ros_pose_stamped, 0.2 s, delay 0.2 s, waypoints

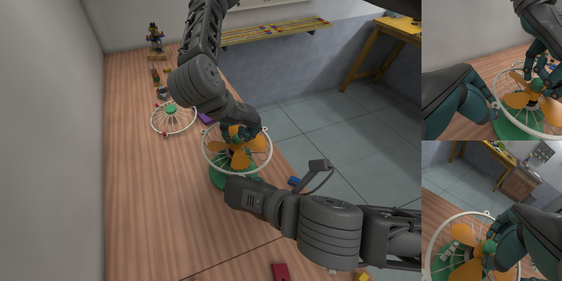R 392 2 173, 0 -1 -100, -100 7 0, 34, tips 14 22 124, 24 71 125, 6 70 125, -10 41 60. L 427 105 146, -31 -57 -76, -88 48 0, 4, tips 15 -34 125, 16 -59 125, 7 -45 63, -10 -43 56. Base. Camera 568 296 560, -21 -61 -76, -94 34 -1
right_pose: {position: {x: 0.3916, y: 0.0018, z: 0.1733}, orientation: {x: 0.680, y: -0.733, z: 0.005, w: 0.002}}
right_gripper: {position: 0.0335}
right_thumb: {thumb_x: 0.0145, thumb_y: 0.0221, thumb_z: 0.1241}
right_index: {index_x: 0.0237, index_y: 0.0712, index_z: 0.1252}
right_middle: {middle_x: 0.0064, middle_y: 0.0701, middle_z: 0.1252}
right_ring: {ring_x: -0.0100, ring_y: 0.0411, ring_z: 0.0597}
left_pose: {position: {x: 0.4266, y: 0.1048, z: 0.1459}, orientation: {x: 0.480, y: -0.807, z: 0.177, w: 0.295}}
left_gripper: {position: 0.0035}
left_thumb: {thumb_x: 0.0152, thumb_y: -0.0339, thumb_z: 0.1245}
left_index: {index_x: 0.0156, index_y: -0.0594, index_z: 0.1254}
left_middle: {middle_x: 0.0069, middle_y: -0.0454, middle_z: 0.0625}
left_ring: {ring_x: -0.0101, ring_y: -0.0431, ring_z: 0.0561}
base: {forward: 0.0000, left: 0.0000, turn_left: 0.000}

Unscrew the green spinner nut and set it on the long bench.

right_pose: {position: {x: 0.3915, y: 0.0018, z: 0.1734}, orientation: {x: 0.459, y: -0.888, z: 0.002, w: 0.001}}
right_gripper: {position: 0.0332}
right_thumb: {thumb_x: 0.0147, thumb_y: 0.0226, thumb_z: 0.1241}
right_index: {index_x: 0.0236, index_y: 0.0711, index_z: 0.1252}
right_middle: {middle_x: 0.0063, middle_y: 0.0699, middle_z: 0.1251}
right_ring: {ring_x: -0.0100, ring_y: 0.0401, ring_z: 0.0651}
left_pose: {position: {x: 0.4270, y: 0.1045, z: 0.1459}, orientation: {x: 0.478, y: -0.809, z: 0.175, w: 0.295}}
left_gripper: {position: 0.0000}
left_thumb: {thumb_x: 0.0185, thumb_y: -0.0511, thumb_z: 0.1190}
left_index: {index_x: 0.0184, index_y: -0.0420, index_z: 0.1188}
left_middle: {middle_x: 0.0069, middle_y: -0.0454, middle_z: 0.0624}
left_ring: {ring_x: -0.0101, ring_y: -0.0422, ring_z: 0.0561}
base: {forward: -0.0005, left: 0.0000, turn_left: 0.000}
